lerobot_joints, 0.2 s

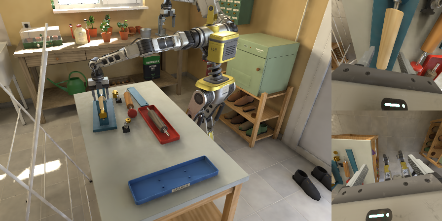R joints 126 3 -100 68 -54 96 -116, 436 31 412, 0 0 -100, 0 -100 0, 110. L joints 51 95 -78 54 110 -70 -68, 229 724 115, 0 0 -100, -41 -91 0, 64. Torso joints 433. Base. Camera -908 1183 720, 66 -56 -51, -65 -76 0
{"right_j1.pos": 125.6, "right_j2.pos": 2.7, "right_j3.pos": -100.4, "right_j4.pos": 67.5, "right_j5.pos": -54.2, "right_j6.pos": 96.4, "right_j7.pos": -116.4, "right_grip.pos": 100, "left_j1.pos": 50.8, "left_j2.pos": 95.4, "left_j3.pos": -78.5, "left_j4.pos": 54.4, "left_j5.pos": 109.6, "left_j6.pos": -70.2, "left_j7.pos": -68.4, "left_grip.pos": 58, "t1.pos": 432.8, "forward.pos": 0.0, "left.pos": 0.0, "turn_left.pos": 0.0}

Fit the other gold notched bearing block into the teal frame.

{"right_j1.pos": 125.6, "right_j2.pos": 2.7, "right_j3.pos": -100.4, "right_j4.pos": 67.5, "right_j5.pos": -54.2, "right_j6.pos": 96.4, "right_j7.pos": -116.4, "right_grip.pos": 100, "left_j1.pos": 50.3, "left_j2.pos": 94.8, "left_j3.pos": -79.2, "left_j4.pos": 53.8, "left_j5.pos": 110.4, "left_j6.pos": -69.2, "left_j7.pos": -68.7, "left_grip.pos": 58, "t1.pos": 432.8, "forward.pos": -0.1, "left.pos": 0.0, "turn_left.pos": 0.0}
